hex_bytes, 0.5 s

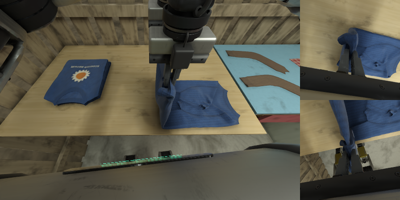R 53 202 192, 0 100 0, 100 0 1, 8. L 51 204 371, 0 99 12, 100 0 1, 7. Base. Head -6 57. Camera 1262, 0 84 54, 100 0 0

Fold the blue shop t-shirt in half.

8059B57E1830803801F258019AC7DC83C8737FFF26800800800800800
